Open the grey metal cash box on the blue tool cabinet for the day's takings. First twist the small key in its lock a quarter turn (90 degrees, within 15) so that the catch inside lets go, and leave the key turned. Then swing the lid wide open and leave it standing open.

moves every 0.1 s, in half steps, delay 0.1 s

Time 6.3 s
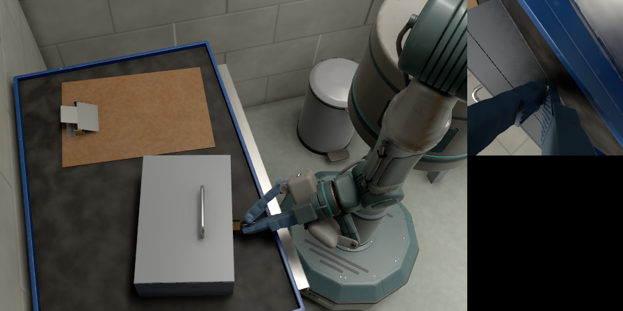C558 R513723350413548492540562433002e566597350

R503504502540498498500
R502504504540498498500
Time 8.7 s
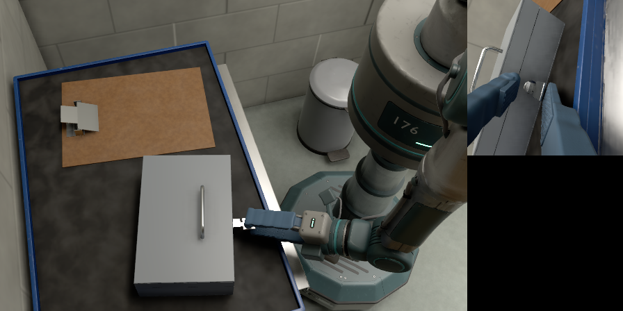C558 R517723350412540527542591503034e577604341

R513482503487482475500
R501484508487482475500
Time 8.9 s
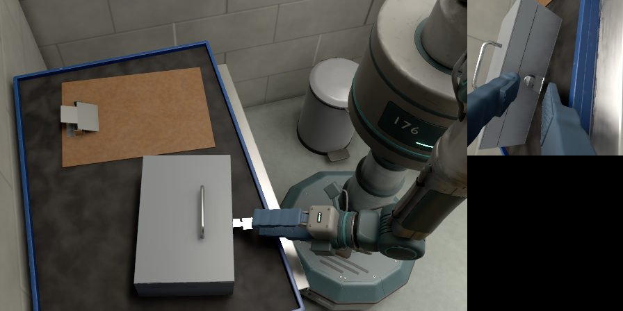C558 R520722350414548520549587503034e579598343

R498484509487480475500
R498486506487480475500
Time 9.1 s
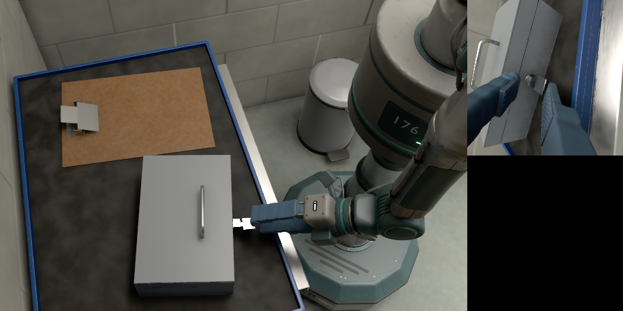C558 R520720351419558510559581503034e575587350

R498486506487482475500
R496486505488482473500
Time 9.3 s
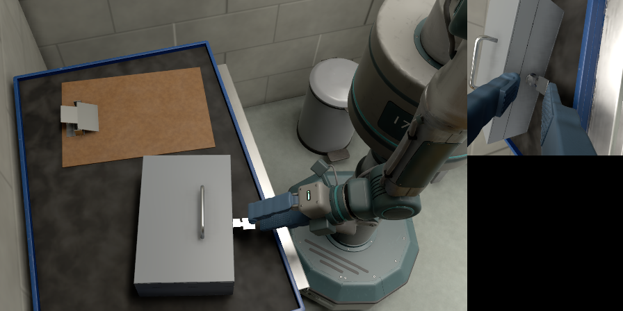C558 R520719351425566502566575503034e572581356

R496486505488480473500
R495488506487482475500
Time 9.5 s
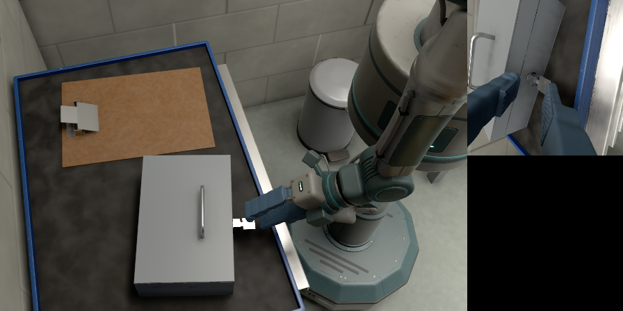C558 R519718351430571496571570505034e570578359

R495492506489484479500
R498494503493490487500
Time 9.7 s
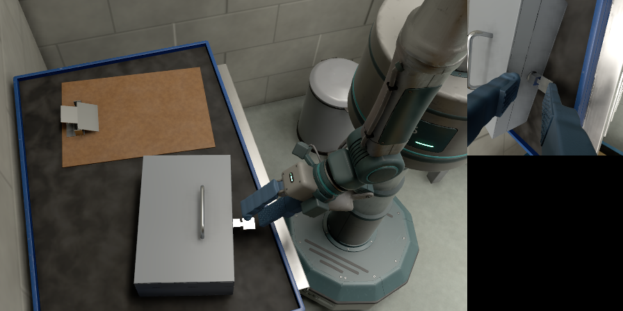C558 R519717352438578487578563507034e565572368

hold
hold
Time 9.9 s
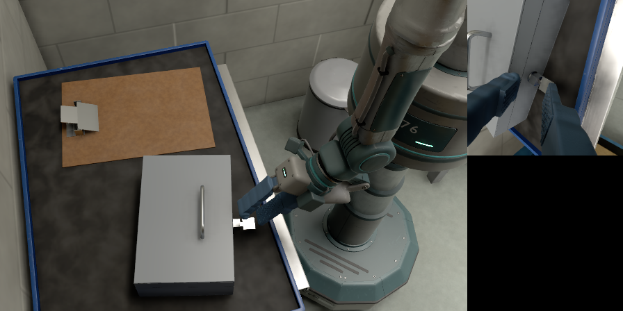C558 R518717352441579485579561507034e565571370

hold
R498488496498500486533
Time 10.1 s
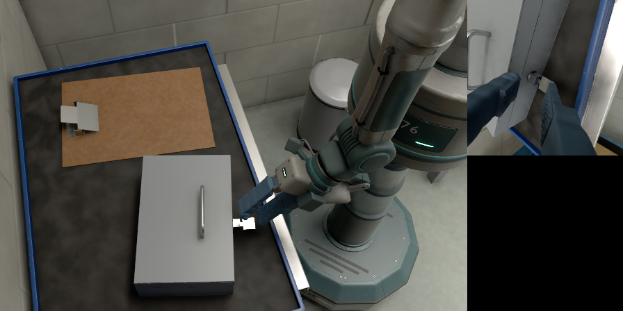C558 R519717352441579485579561507034e565571370

R493482492498500473500
R484480495497498465500
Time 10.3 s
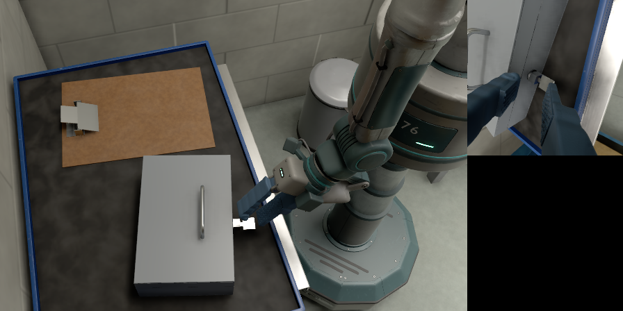C558 R518715351448584485584553507034e564567375

R480488500499498466500
R474504500500500477500
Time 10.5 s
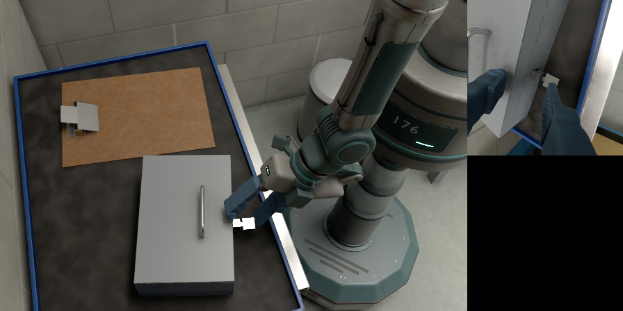C558 R516714351459590484590542507067e563565380

R473520499
R480522500
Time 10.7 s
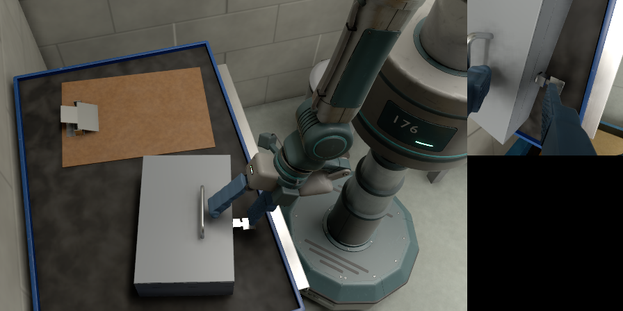C558 R513716350463592484592539507067e560566381

R489508501
R493490502
